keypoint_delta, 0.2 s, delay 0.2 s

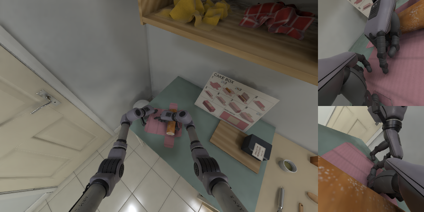R 30 793 373, -19 96 19, -92 -24 29, 0, tips 32 78 94, 27 111 121, 5 40 64, -11 37 59, -27 36 55. L -67 777 412, 0 98 19, -76 12 -64, 34, tips 14 -12 111, 24 -79 112, 5 -44 74, -11 -40 66, -27 -38 60. Base. Head 0 57. Camera 787, 0 84 54, 100 0 0

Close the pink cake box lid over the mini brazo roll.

R499510496510501498509503498t500500500i498480505m500499501r500500500l500499500 L488491500497501496504500502t501500499i500500500m500500500r500500500l500500500 B500500500 E500500
